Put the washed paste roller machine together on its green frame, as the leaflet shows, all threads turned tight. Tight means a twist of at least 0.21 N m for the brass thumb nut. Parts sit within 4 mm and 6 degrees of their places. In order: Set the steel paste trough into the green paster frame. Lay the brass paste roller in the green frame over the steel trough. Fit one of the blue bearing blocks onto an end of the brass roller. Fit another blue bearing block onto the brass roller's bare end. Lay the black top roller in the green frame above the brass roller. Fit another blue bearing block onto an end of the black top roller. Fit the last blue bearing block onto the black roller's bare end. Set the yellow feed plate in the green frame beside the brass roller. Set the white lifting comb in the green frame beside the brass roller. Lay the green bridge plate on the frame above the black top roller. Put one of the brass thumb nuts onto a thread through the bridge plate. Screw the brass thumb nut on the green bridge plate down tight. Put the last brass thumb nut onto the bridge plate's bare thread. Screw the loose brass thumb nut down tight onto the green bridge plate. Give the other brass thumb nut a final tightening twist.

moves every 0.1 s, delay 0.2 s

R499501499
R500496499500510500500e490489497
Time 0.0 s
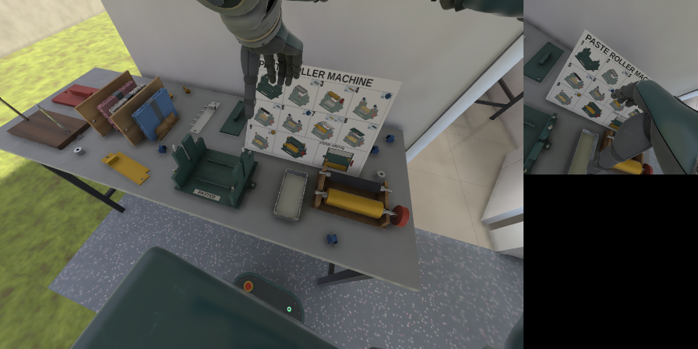C557 R497556329500600500543500590096t515488623i521606624m504606625r487607622l472604602e566510280 E525557

R501489498500525500500e473472490
R502485497500536500500t500501500i500499500m500499500r500499500e465468488
R505488496500539500500e467479493
R509494495500539500500t500504501i500498501m500498500l500499501
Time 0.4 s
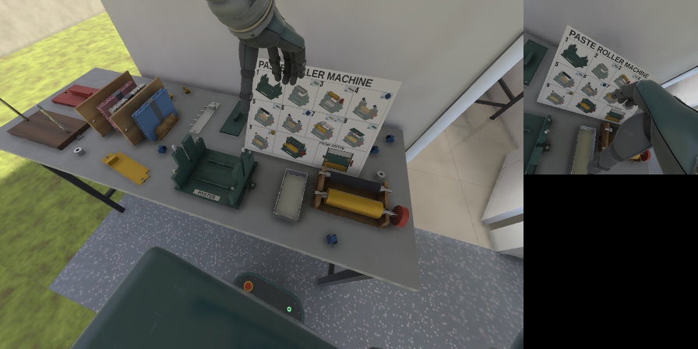C557 R498553329500600500563500578096t515488623i521606624m504606625r487607622l472604602e561505278 E525557

R513500492500539499500t500502501i500498501m500497500r500497500l500498501
R516505490500539499500t500499500i500500501m500499500r500499500l500499500
R519509489499538500500t500500501i500499500m500499500r500499500l500499501
R520512488499538500500t500499500i500501500m500501500r500501500e496498499
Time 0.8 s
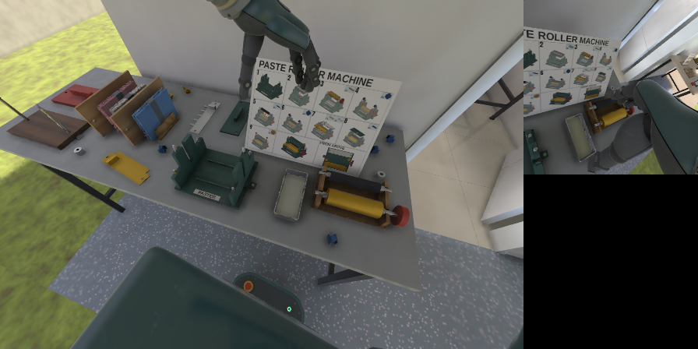C557 R503551326500600500595500531096t515491624i521603625m504604625r488604622l472603603e550499277 E525557

R519514488500539500500t500501500i500501500m500499500r500499500e494495496
R516515489500539499500r500499500e495497498
R515517491500539500500e499502502
R513518493500539500500e506507506
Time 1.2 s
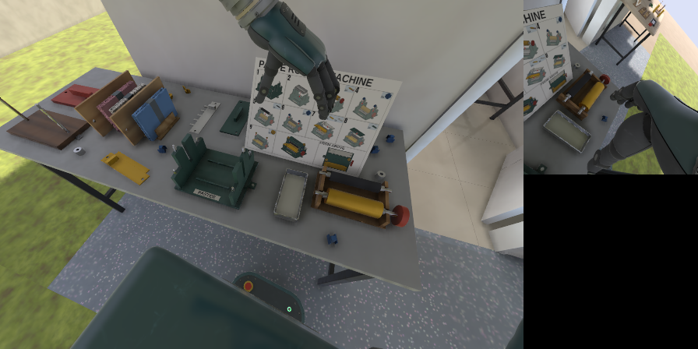C557 R511556322500600500597500475096t515490624i521602625m504603625r488604622l472602604e548498277 E525557

R511519493500539500500e513514510
R510521494499539500500e522523514
R509523494499539500500e530530515
R508524495500539500500e529525510
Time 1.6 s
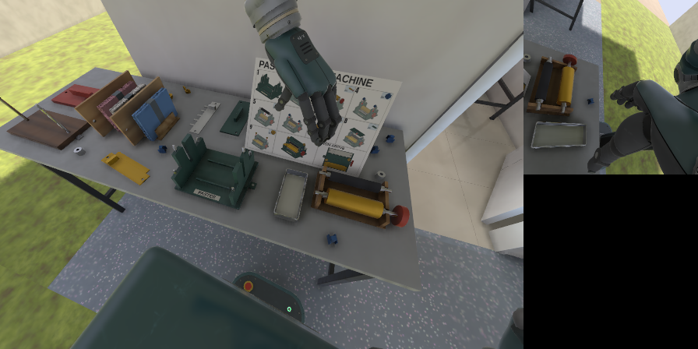C557 R516563319500600500568500426096t515491624i521603625m504603625r488603622l472602604e550501279 E525557

R506526495500538500500
R504528495500538500500
R503529497500539500500i500499500
R502530498500539500500
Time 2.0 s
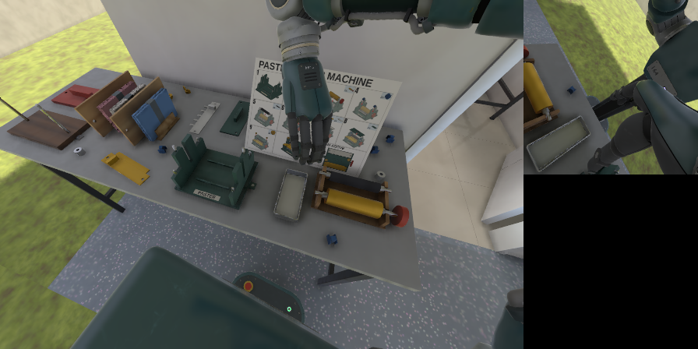C557 R519574317500600500518500402096t515491624i521603625m504603625r488603622l472602604e562511283 E525557

R501531498500539500500t500501500
R500531498500539500500e529515492
R499529499500539500500t500501501m500499500r500499500e533520490
R499528499500539500500e534520488
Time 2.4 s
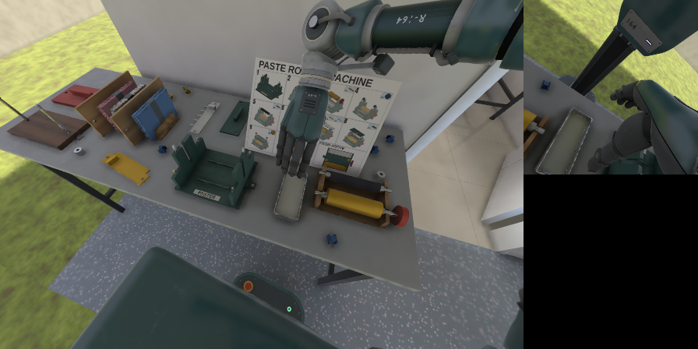C557 R520587317500600500461500408096t515491624i521602625m504603625r488603622l472602604e571516281 E525557

R499527499500538500500
R499528499500538500500
R499528499501539500500l500499500
R499528499501539500500
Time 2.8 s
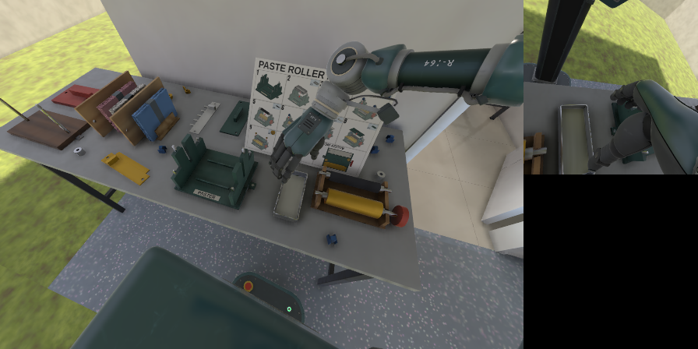C557 R520598317500600499418500443095t515492624i521602625m504602625r488602622l472602604e584523276 E525557

R499528499501539500500
R499526500500535500500l501499501
R499522500500529500500
R499517500501523500500l500499501
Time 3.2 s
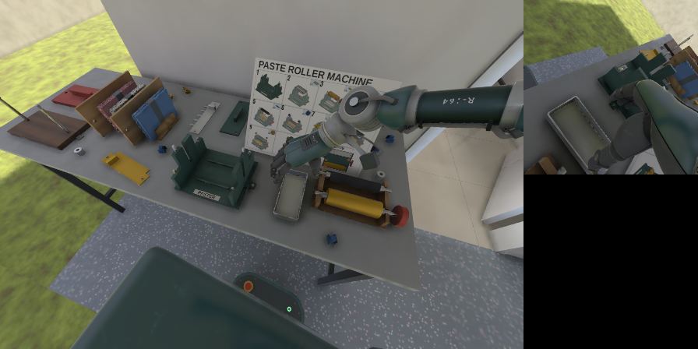C557 R520610317500600499400500497095t515492624i521602625m504602625r488602622l472601604e591522270 E525557

R499512499501518500500l500501500
R499508499501511500500
hold
hold
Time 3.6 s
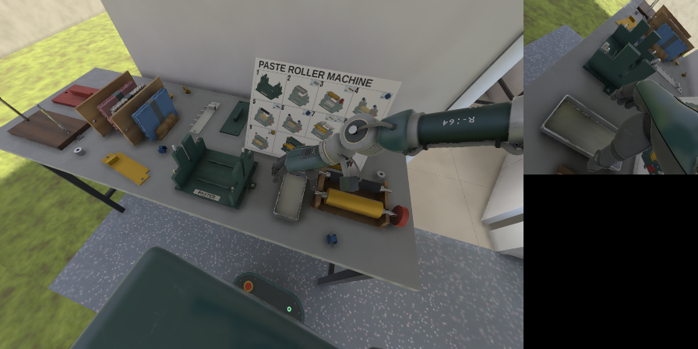C557 R520617317500600500404500528095t515492624i521602625m504602625r488602622l473600605e589518269 E525557

Rl499502499
R499500500
hold
hold
R498501499
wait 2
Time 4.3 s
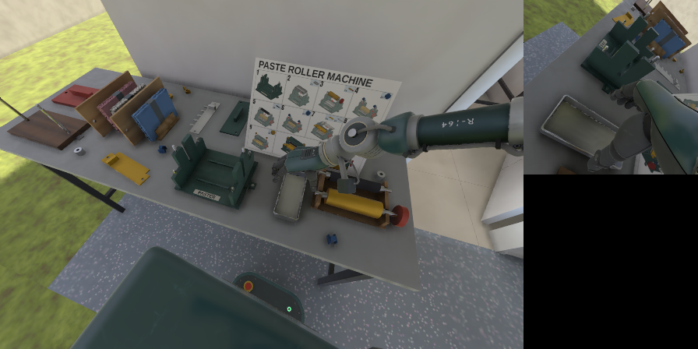C557 R520617317500600500405500530095t515492624i521602625m504602625r488602622l472600605e589518269 E525557

R499504500
R499517500
R499531500
R499535499
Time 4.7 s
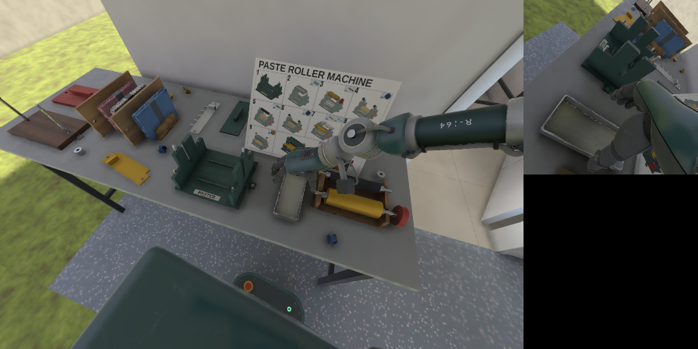C557 R520618317500600500404500530095t515492624i521602625m504602625r488602622l472600605e589518269 E525557

R499531499500501499500
R500523499
R499515499500500500500
R499508499
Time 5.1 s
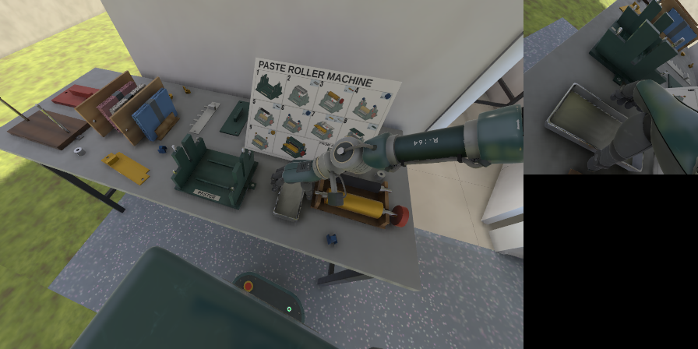C557 R520630317500600500405500530095t515492624i521602625m504602625r488602622l472600605e588526275 E525557

hold
hold
Rt500503500i500496500m500497500r500498500l500497501
Rt500505500i500494500m500495500r500495500l500495502
Rt500505500i500495500m500495500l500495502
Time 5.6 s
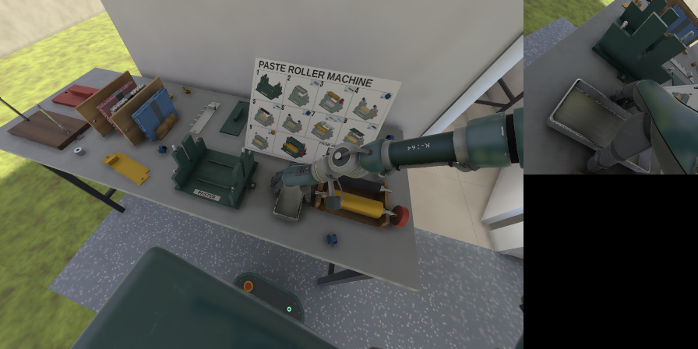C557 R520634317500600500405500530095t515492624i521602625m504602625r488602622l472600605e588529276 E525557

Rt500504500i500495500m500495500r500495500l500494502
Rt500505500i500495500m500495500r500495500l500494501
Ri500495500m500495500r500495500
Rt500504500i500495500m500495500r500495500l499504499
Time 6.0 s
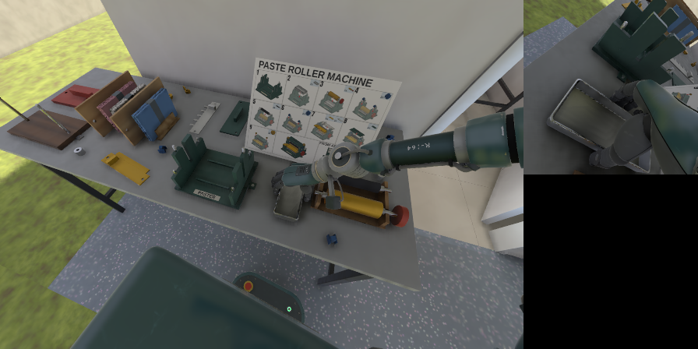C557 R520634317500600500405500530081t515499625i521594625m504595625r488596622l473588609e588529276 E525557

Rt500499500i500495500m500495500r500495500
Ri500495500m500495500r500495500
Ri500499500m500495500r500495500
Ri500501500m500495500r500495500
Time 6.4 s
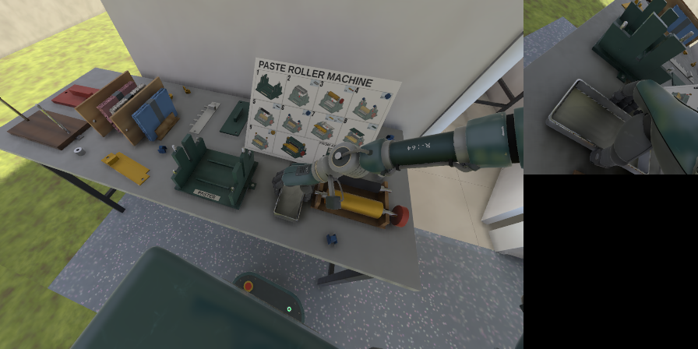C557 R520634317500600500405500530074t515500624i521588625m504589625r488589622l473589609e588529276 E525557

Rt500502500i500499500m499500500r500495500
Rt500510501i500495500m500499500
Rt500517501i500491500m500498500r500499500
Rt500520501i500491500m500496500r500498500
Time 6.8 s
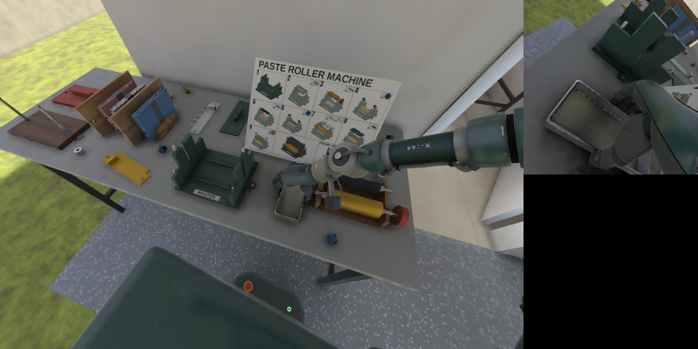C557 R520634317500600500405500530074t515498624i521587625m504586625r488585622l472590609e588529276 E525557

Ri500491500m500495499r500497500
R499499500t500518500i500490500m500494499
R499489499i500489500
R500478496
R501473485
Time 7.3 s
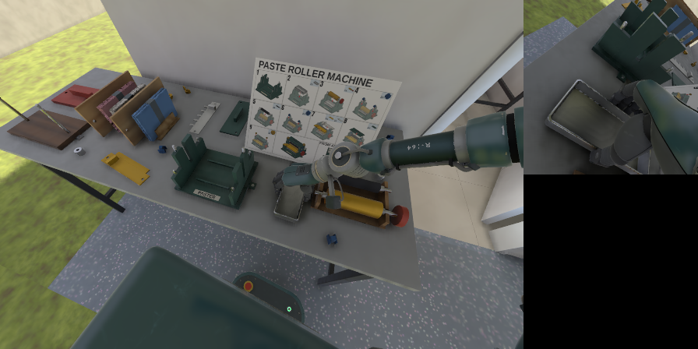C557 R520634317500600500405500530070t516501625i521586625m504586625r487585622l472590609e588529276 E525557

R502475474
R503476468
R504476465
R504476464
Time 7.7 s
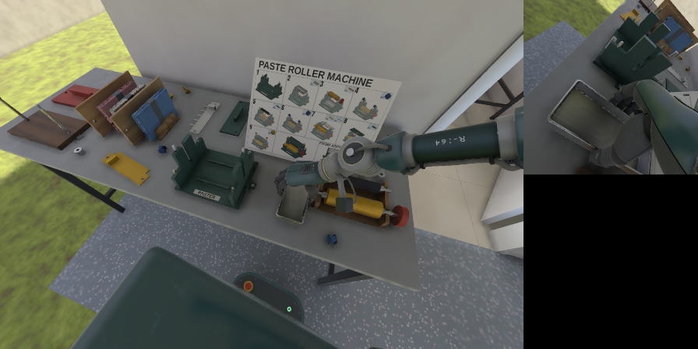C557 R521623309500600500405500530070t516501625i521586626m504586625r487585622l472590609e589520270 E525557

R504478466
R502486478
hold
hold
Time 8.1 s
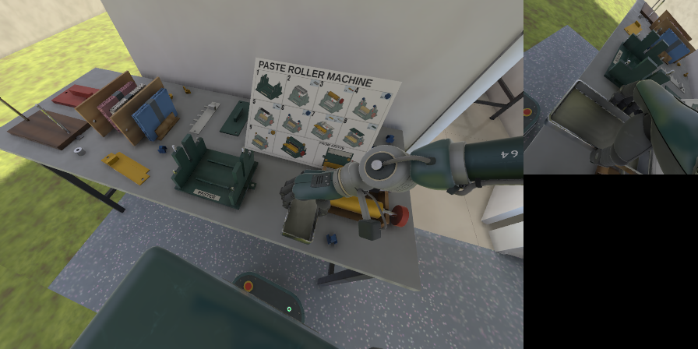C557 R523614295500600500405500530070t516501625i521586626m504586625r487585622l472590609e592509257 E525557

hold
B500501501
B500507511
B499517528
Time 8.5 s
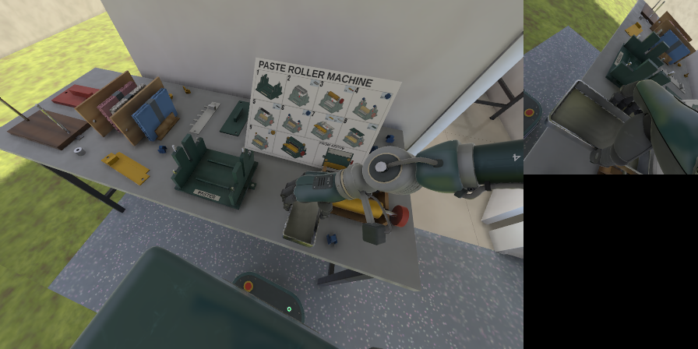C557 R523613295500600500405500530070t516501625i521586626m504586625r487585622l472590609e592508255 E525557

B497525541
Rt498518500 B497525542
B498517528
B502506510
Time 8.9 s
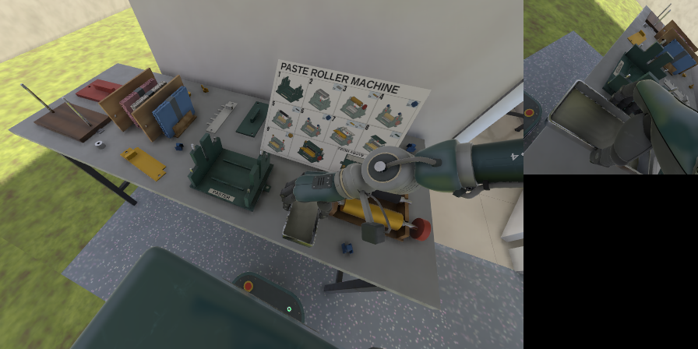C557 R523613295500600500405500530070t516501625i521586626m504586625r487585622l472590609e594508253 E525557

B511499499
R501500499 B524497497
B536499499
B544500500
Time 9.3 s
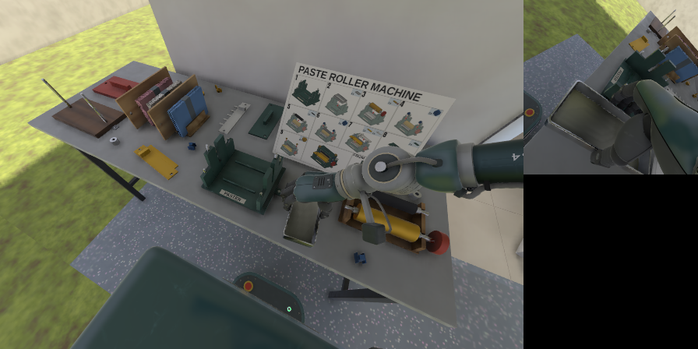C557 R523613295500600500405500530070t515500624i521585626m504586625r487585622l472590609e592508255 E525557

Rt500519500i499491499 B546501500
B543501500
B536500500
B526500500
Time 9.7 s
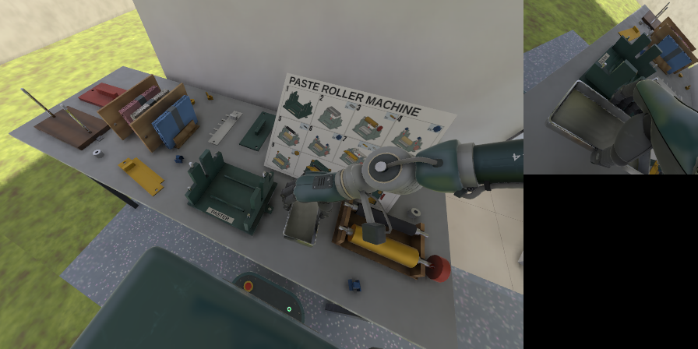C557 R523613295500600500405500530070t515500624i521585625m504586625r487585622l472590609e592508255 E525557

B513500499
hold
hold
hold
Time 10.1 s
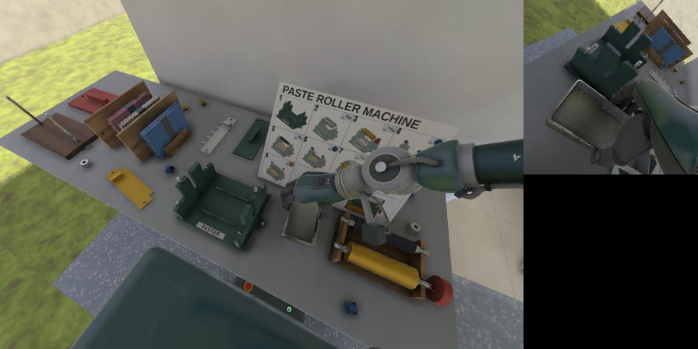C557 R523613294500600499405500530070t515501624i520586625m504586625r487585622l472590609e592508255 E525557

hold
hold
hold
hold
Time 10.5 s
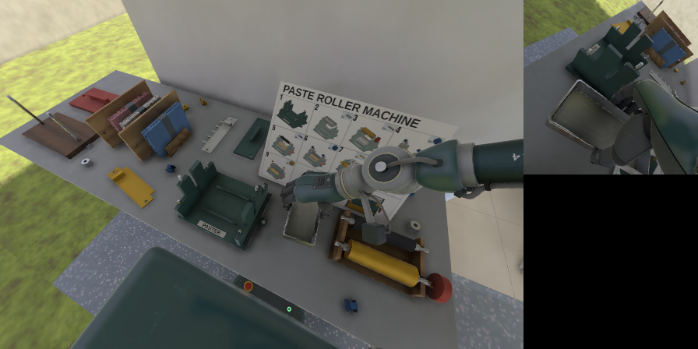C557 R523613295500600500405500530070t515501624i520586625m504586625r487585622l472590609e592508255 E525557

R498485500500492500500
R497470500500484500500
R495465501501481500500
R492469502500480500500t501518500i500490500m500495500
R488474503500480500500
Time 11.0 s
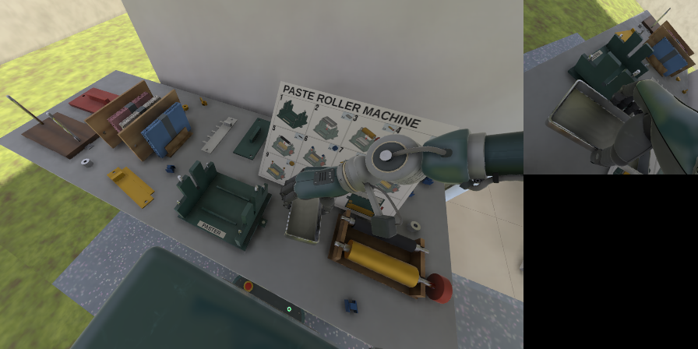C557 R523607295500600500402500519070t515501624i520586625m504586625r487585622l472590609e594507252 E525557

R484477503500481500500
R481481504500481500500
R478485505500480500500
R474489506500481500500
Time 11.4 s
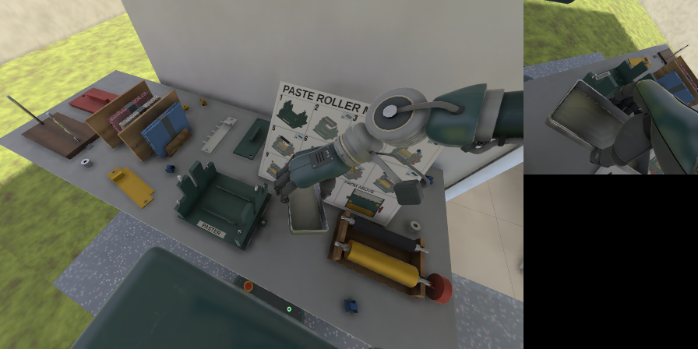C557 R518595296500600500400500491070t516501624i520586625m503586626r487585622l472590609e594508253 E525557

R470492507500481500500
R467496508500481500500
R464500508500481500500
R461502509500481500500t499518500
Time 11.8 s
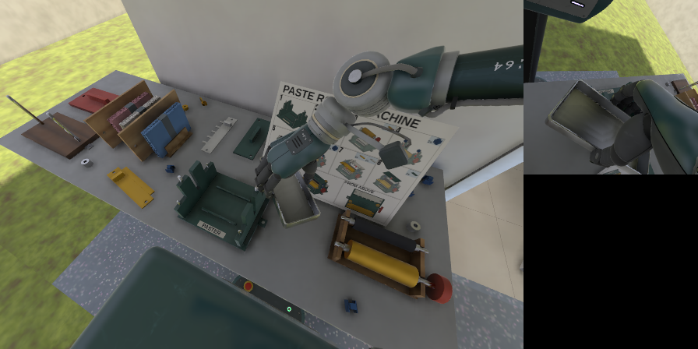C557 R508590298500600500407500463070t516501624i520586625m503586626r487585622l472590609e586509264 E525557

R458502510500480500500
R453503511500480500500
R450505512501481500500e451520534
R454506510501481500500e457529532
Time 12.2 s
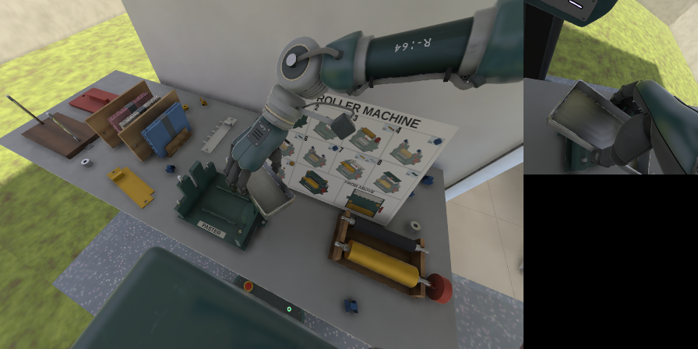C557 R495590302500600500419500441070t516501624i520586625m503586626r487585622l472590609e572513279 E525557

R464507508500481500500e464536528
R476508505500481500500e474538522
R486508503501482500500e482533515
R494505501501489501500e490519508
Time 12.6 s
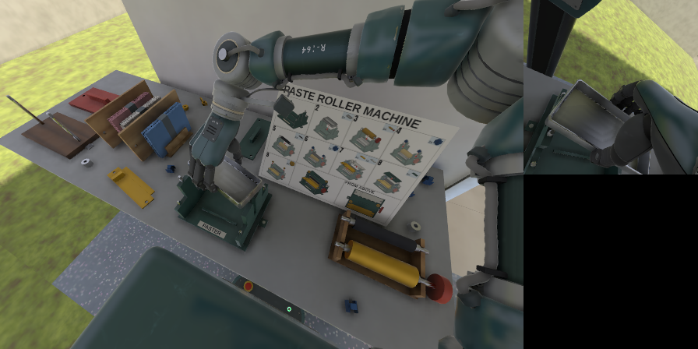C557 R474592307501600500443500418070t516501624i520586625m503586626r487585622l472590609e554524292 E525557

hold
hold
R500500499500500500500t498518500r501497500
hold
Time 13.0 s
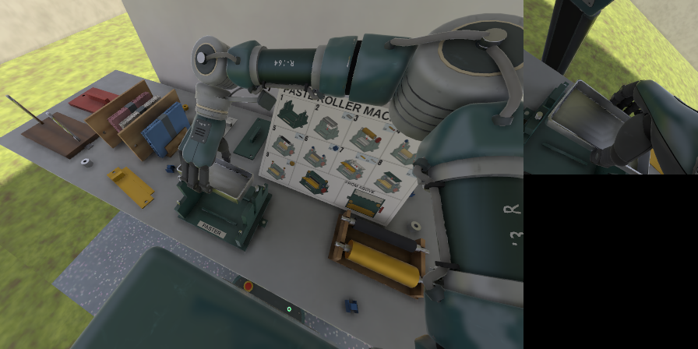C557 R470594308500600500458500409070t516501624i520586625m503586626r487585622l472590609e548533296 E525557

R500502498500499500500
R500506497500498500500e501508502
R499508496500497499500e500512503
R499509496500497499500e500513503
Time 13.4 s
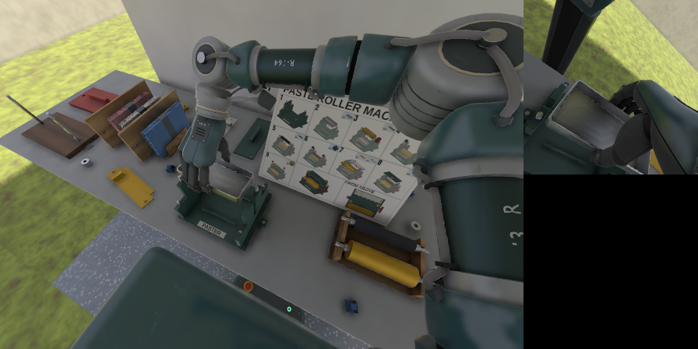C557 R470594308500600500458500409070t515501624i520586625m503586626r488585622l472590609e548533297 E525557

R499518496e501523505
R500536497500499500500e504541506
R500550499e504556505
R500554499
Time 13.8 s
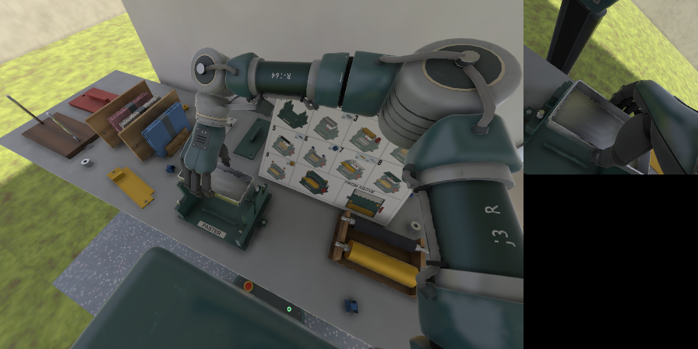C557 R470599307501600500462500408070t515501624i521586625m503586626r488585622l472590609e549541298 E525557

R500547499e501555498
R500536498e500551496
R500523499e499533496
R500510499t501518500
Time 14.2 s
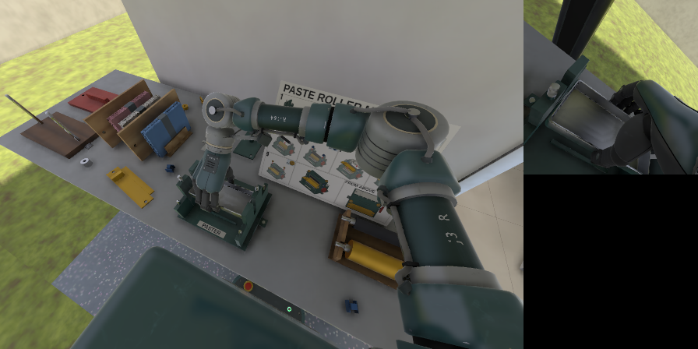C557 R470619307501600500462500407070t515501624i521586625m503586626r488585622l472590609e549563299 E525557

hold
hold
hold
hold
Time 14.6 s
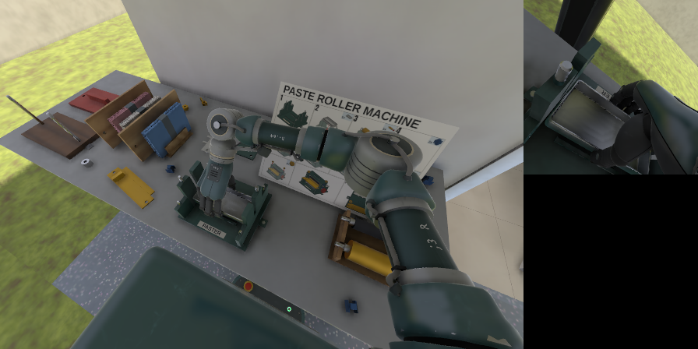C557 R470626307501600500462500408070t515501624i521586625m503586626r488585622l472590609e549572298 E525557

hold
R500500498
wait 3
R499503500e499506499
R498507501e498511498
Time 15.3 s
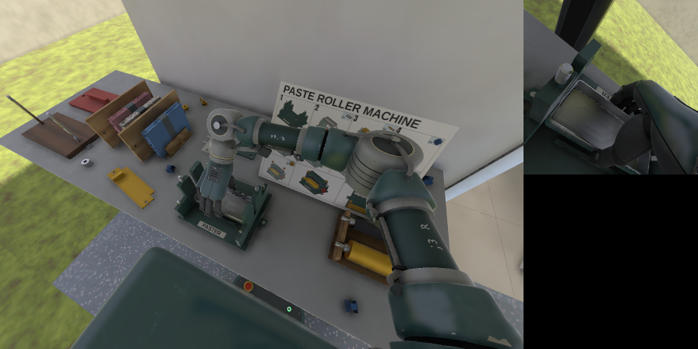C557 R470626306501600500462500408070t515501624i521586625m503586626r488585622l472590609e549572298 E525557

R498509501499500500500e496513498
R499509500e499512497
R500509499
R500509499
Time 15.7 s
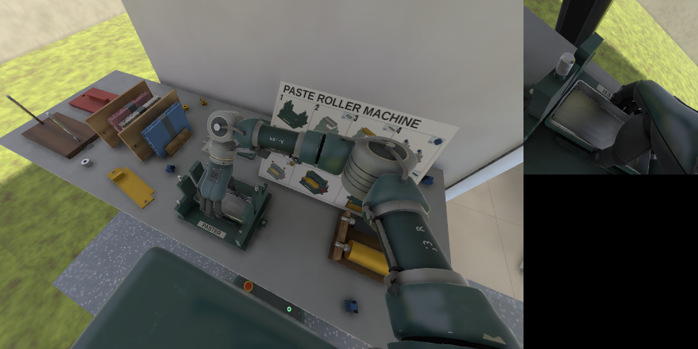C557 R470628307500600499462500408070t515501624i521586625m503586626r488585622l472590609e548575298 E525557

R499506499
hold
hold
hold
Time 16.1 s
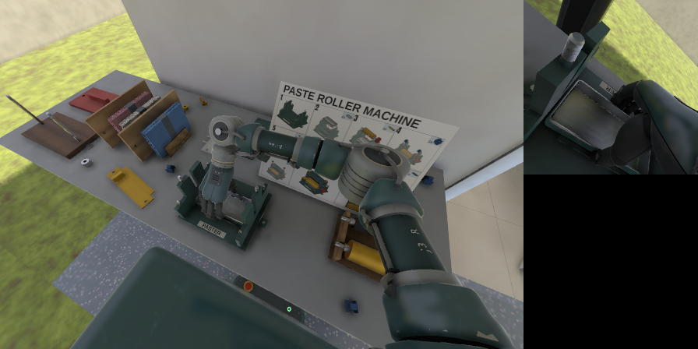C557 R470631307500600499462499408070t516501624i520586625m503586626r488585622l472590609e548578297 E525557

R500501499t499509501i500495500m500497500r500498500
Rt499500500i500499500m500499500r500500501
Rt500499500i500501500m500501500r500501500l500501500
R500500500t500499500i500502500m500502500r500502500l500502499
Rt500499500i500503500m500503500r500503499l500503499
Rt500498500i500503500m500503500r500503500l500504499
Rt500493500i500511500m500511500r500512500l500507497
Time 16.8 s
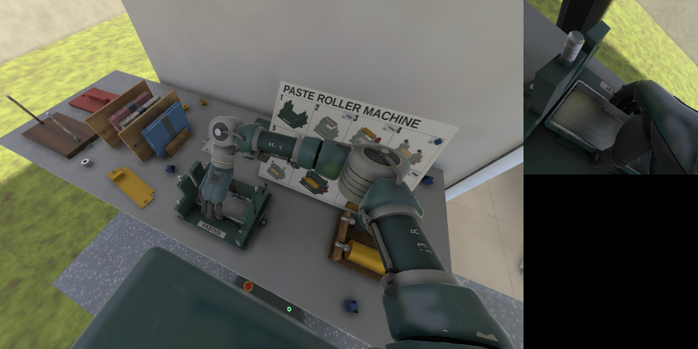C557 R470631307500600499462499408074t515498624i521587625m503587626r488586622l473590609e548578297 E525557

Rt500495500r500511500l499507497
Rt500499500m501507499
Rt500503500
R500498499
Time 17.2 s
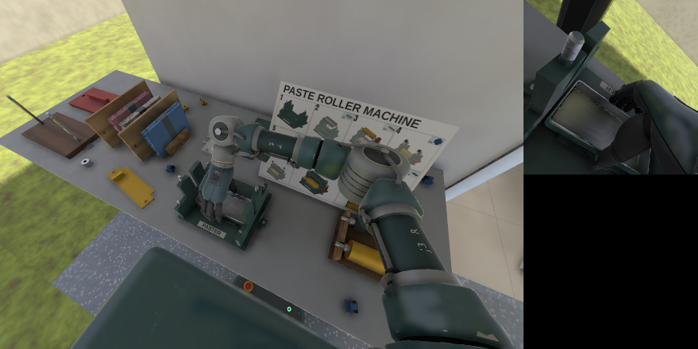C557 R470631307500600499462499408090t515492624i521598626m503597626r488597622l473595607e548578297 E525557

R500492499
R500481499
R499469499
R499460500
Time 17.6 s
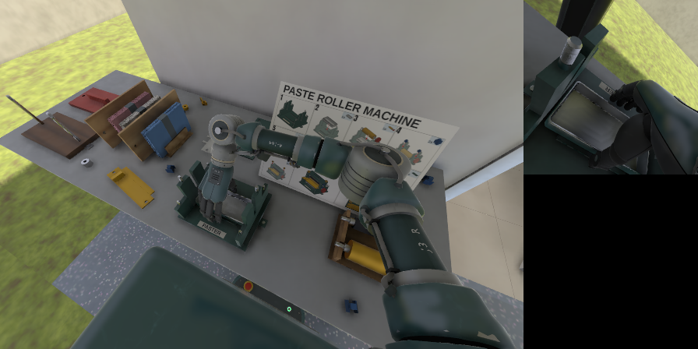C557 R470630307501600499462499408089t515495624i521599625m504599625r488599622l472598606e548577297 E525557

R500456500
R500455500e502466504
R500455500e503454503
R500457499t500501500i500499500m500499500r500499500
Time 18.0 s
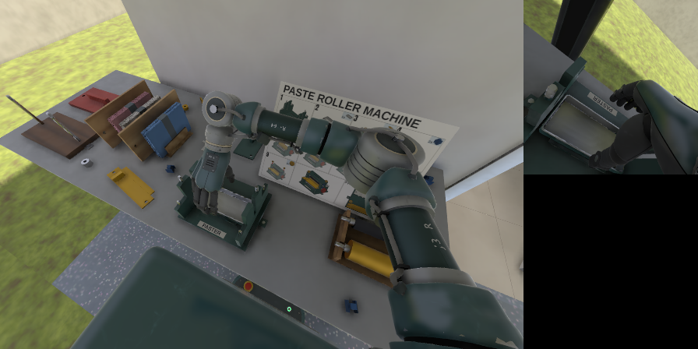C557 R470614307500600499462499408089t515495624i521599625m504599625r488599622l472598606e549569299 E525557

R500461499e500459499
R504469498t500502500r500498500l500499500e504464497
R512481495500501500500t500508501i500496500m500497500e512478496
R523493490t500502500i500499500m500499500r500498500
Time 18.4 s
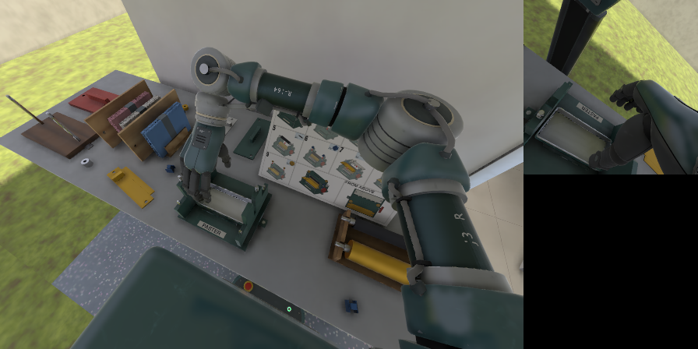C557 R470597307500600499462499407088t515496624i521598625m504599625r488599622l472598606e549551299 E525557

R534501486t500506501i500497501m500497501
R542506482t500498499i500499500m500498500l499502499
R549509479r500499500
R549511479500500500500t500498500i500502500r500498500
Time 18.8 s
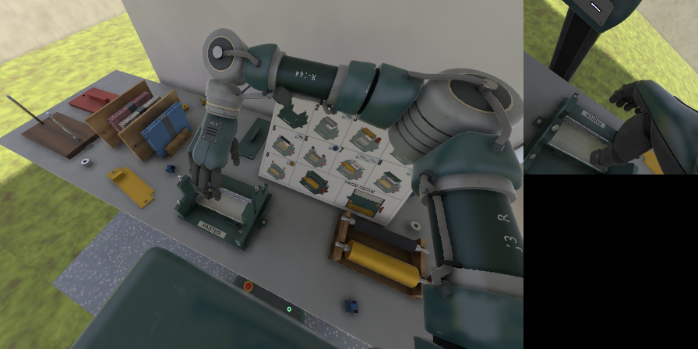C557 R479590303500600499461499408081t515501625i521596626m504596625r488597622l473593608e559546297 E525557

R546511481i501500500m500499500
R542511482t500503500r500498500l500502499
R541511483500501499500t500509500i500496500m500498500
R540510483t500501500m500498500r500498500
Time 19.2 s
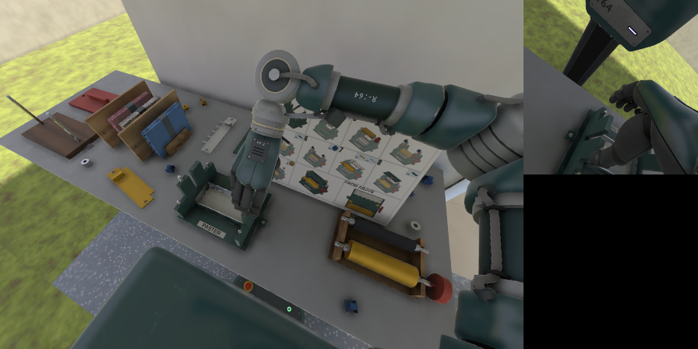C557 R499594295500600500461500408081t515499625i521596626m504594625r488595622l473592608e579548288 E525557

R540510483t500502500m500497500
R541510483499500500500t500498499m500498500r500498500l499502499
R541510483
R541510483t499500500i500501500r500498500l499502500
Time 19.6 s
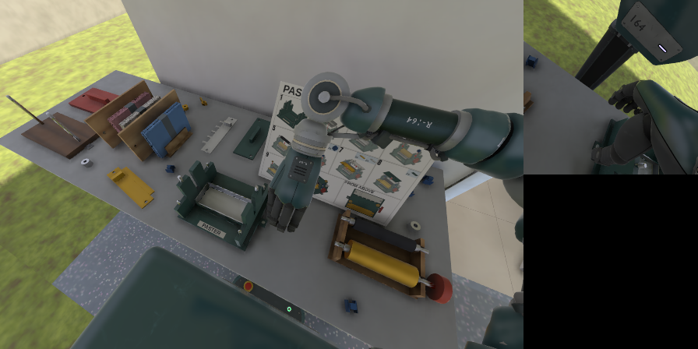C557 R517598289500600500460500408073t515504625i521592626m504592625r488593622l474591608e595551276 E525557

R540511483500501499500i500498499m500499500
R540511483t500501500m500498500r500498500l499501500
R540510483t500506500i500500501m500499500
R540510483t500501500i500498500m500498500l500499501
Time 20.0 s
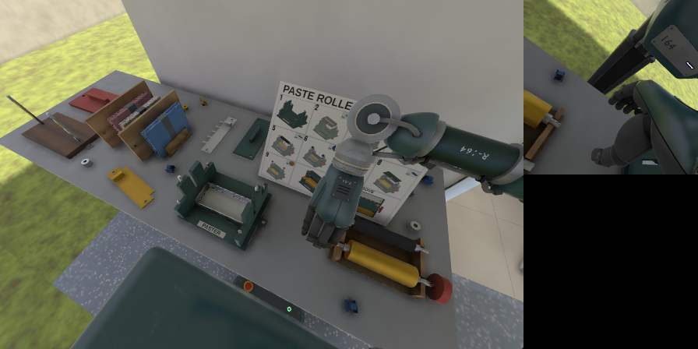C557 R535602282500600500460499408073t515504624i521591626m504591625r488591622l473592608e607554260 E525557

R540510483
R540510483t500499500m500498500r500498500l500499500
R541510483i500499500
R541510483t500502500i500498500r500498500l499500500
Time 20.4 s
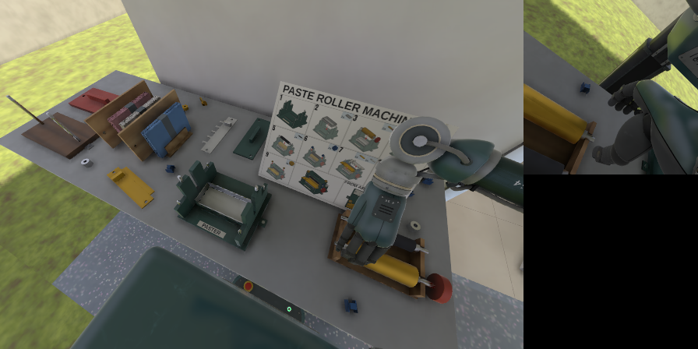C557 R552606275500600500459500409068t515506624i521588625m504589625r488590622l473590609e615556242 E525557

R540510483500501499500t501508500i500495500m500498500l499502499e506499460
R531508487t500501500i500499500m500499500l500502499
R515504494l500502499
R502501499l500501500
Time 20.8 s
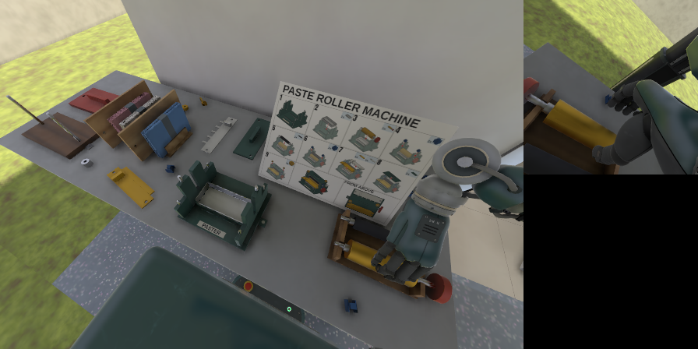C557 R570611268500600500459499409063t515509624i521585625m504587625r488587622l473586610e619558225 E525557

hold
R498500500500500500500
R498509499l499504499
R498525498
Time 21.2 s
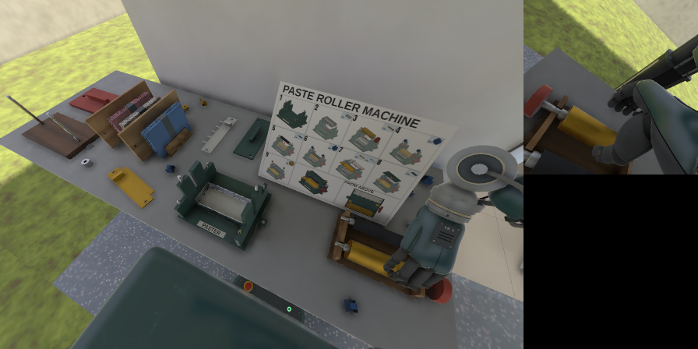C557 R574612266500600500458500409064t515508624i521586625m504587625r488587622l473585610e619557221 E525557

R497535498
R498535498
R498528499
R499519499
